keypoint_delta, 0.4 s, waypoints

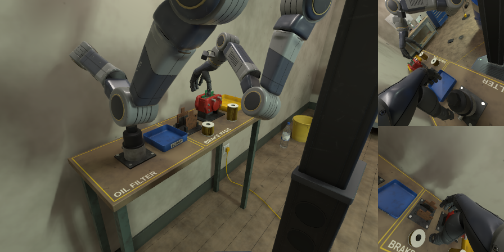R 55 281 933, 0 100 0, -73 0 68, 74, tips 15 2 125, 21 91 126, 4 91 125, -12 92 122, -27 90 109. L -210 303 727, 3 100 1, -92 3 -39, 86, tips 15 4 125, 21 -97 125, 4 -97 125, -12 -98 122, -27 -97 106. Base. Camera 496, 0 44 90, 100 0 0

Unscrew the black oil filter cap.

R500500500497501503504501497t500500499i500500500m500500500r500500500l499503498 L495500497498498501490502495t500501500i500500500m500500500r500500500l500498500 B500500500
